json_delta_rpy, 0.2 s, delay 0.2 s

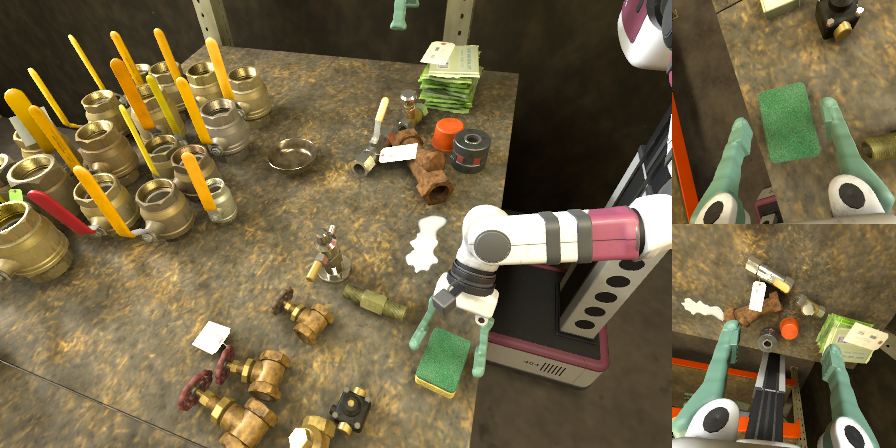R 523 66 344, 0 0 -100, 0 -100 0, 100. L 308 621 49, 7 56 -82, 99 -14 -1, 86. Camera 332 928 677, 28 -61 -74, -94 -34 -8

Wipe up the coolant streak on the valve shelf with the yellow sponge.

{"right": {"position": {"x": 0.1, "y": -0.4, "z": 0.0}}, "left": {"position": {"x": -0.2, "y": -0.4, "z": -3.0}, "rotation": {"roll": -0.1, "pitch": 0.2, "yaw": 0.0}, "grip": 0.48}}
